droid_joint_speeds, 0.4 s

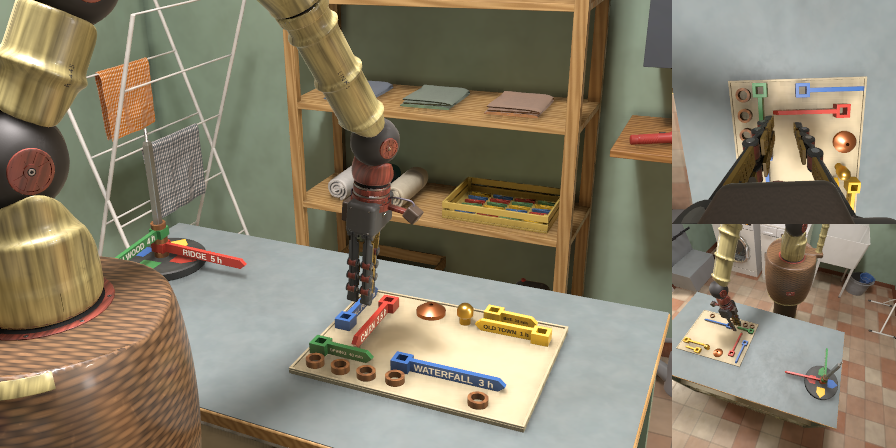R joints 40 28 44 77 9 33 -122, 484 -351 947, 3 9 -100, 96 -28 0, 31. Torso joints 402. Base. Camera -784 -541 1619, 90 17 -39, 17 -99 -4

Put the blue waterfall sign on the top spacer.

[0.36, 0.11, -0.02, -0.11, -0.22, -0.05, -0.16, 0.76, 0.000, 0.000, 0.000, 0.000]
